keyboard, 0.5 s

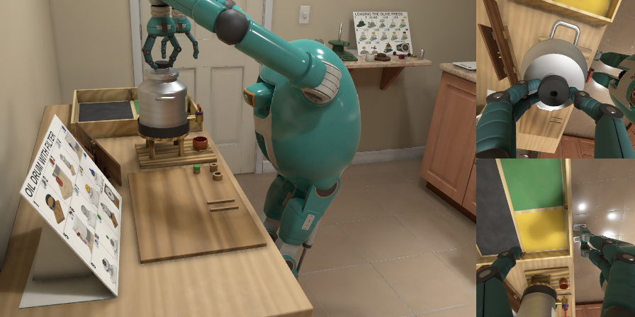R -218 410 1856, 0 100 1, 97 0 22, 108, tips 0 -63 145, 12 62 147, -12 62 146. L -229 357 1482, 1 100 -1, 89 -1 45, 37, tips 0 26 145, 12 -29 146, -12 -28 146. Base. Camera 683, 2 42 91, 100 -4 0

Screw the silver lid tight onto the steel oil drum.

L> d1 r1 w1 q1 x15 thumb 0 11 11 index 0 -9 6 middle 0 -9 6
